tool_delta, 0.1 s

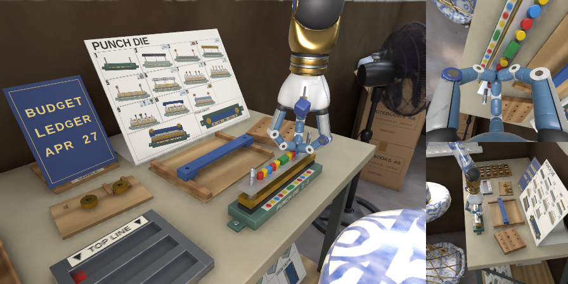R 158 250 467, -1 100 1, -66 -1 75, 6, tips 0 -11 132, 9 4 132, -10 4 132. Base. Camera 1126, -1 44 90, 100 2 0

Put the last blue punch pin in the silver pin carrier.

R500500494500500500504t500498500i502501500m499501500 B500500500
